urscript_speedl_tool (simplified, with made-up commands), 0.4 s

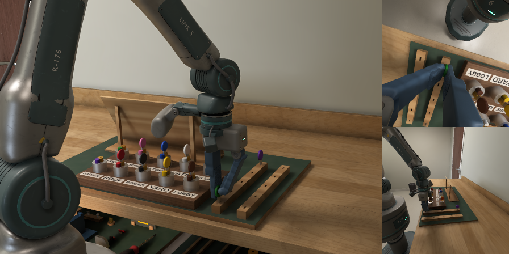R 39 445 958, 0 100 0, -87 0 50, 4. Camera 498, -1 30 95, 100 5 0

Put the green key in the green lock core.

speedl(in_tool([-0.001, -0.002, -0.025, 0.00, 0.00, 0.00]), a=5)
rq_move(255)
